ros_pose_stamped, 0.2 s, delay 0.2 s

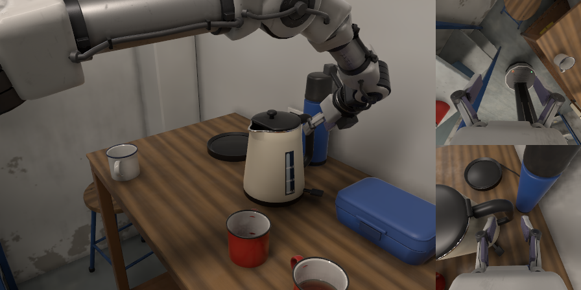R 623 -647 164, 60 36 -71, 51 -86 -1, 50. L 681 247 376, 0 0 -100, 0 -100 0, 96. Camera -247 -580 528, 88 19 -43, 20 -98 -4
right_pose: {position: {x: 0.6233, y: -0.6472, z: 0.1644}, orientation: {x: -0.892, y: -0.246, z: -0.365, w: 0.104}}
right_gripper: {position: 0.0501}
left_pose: {position: {x: 0.6808, y: 0.2469, z: 0.3764}, orientation: {x: -1.000, y: 0.000, z: 0.000, w: 0.000}}
left_gripper: {position: 0.0960}

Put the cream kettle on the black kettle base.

right_pose: {position: {x: 0.6251, y: -0.6461, z: 0.1618}, orientation: {x: -0.892, y: -0.244, z: -0.366, w: 0.103}}
left_pose: {position: {x: 0.6799, y: 0.2469, z: 0.3769}, orientation: {x: -1.000, y: 0.001, z: 0.001, w: 0.000}}
